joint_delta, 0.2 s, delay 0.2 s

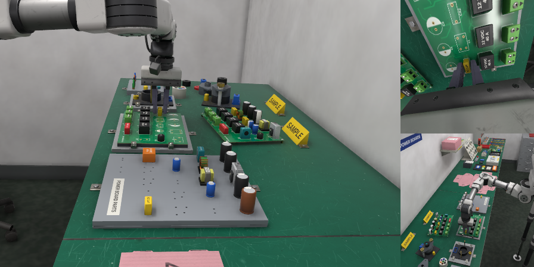R joints 21 98 -99 106 -84 79 -5, 656 256 24, 0 0 -100, -100 0 0, 18. Torso joints 548. Base. Camera 620 -818 342, 14 93 -34, 99 -12 7

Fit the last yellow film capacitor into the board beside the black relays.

R504511514501514510496500 B500500500
